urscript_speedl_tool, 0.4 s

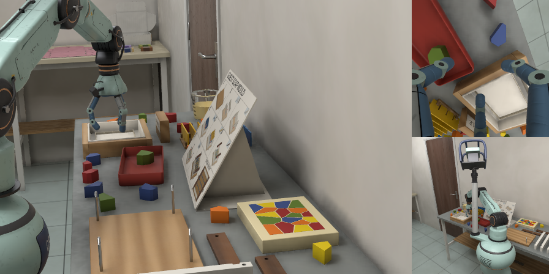R -289 474 1931, 0 100 0, -61 0 79, 80, tips 0 -54 147, 39 22 147, -39 22 147. Base. Camera 586, -1 26 97, 100 3 0

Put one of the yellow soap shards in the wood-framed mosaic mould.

speedl(in_tool([-0.035, -0.070, 0.013, 0.02, 0.01, 0.17]), a=5)
rq_move(157)
set_thumb([0.000, 0.033, 0.000])
set_index([-0.015, -0.008, 0.000])
set_middle([0.014, -0.008, 0.000])
set_base([0.000, 0.000, 0.000])
